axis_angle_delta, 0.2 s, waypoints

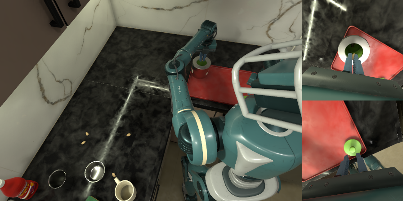R 316 -195 91, 0 0 -100, -65 -76 0, 24. L 576 8 133, 0 -1 -100, -18 -98 1, 6. Base. Camera -166 356 927, 54 -2 -84, -14 -99 -7

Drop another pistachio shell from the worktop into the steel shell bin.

right position: 0.0 0.0 0.0
left position: 0.4 -0.4 0.0; rotation: 0.24 -0.66 0.71 0.7; gripper: 0.7
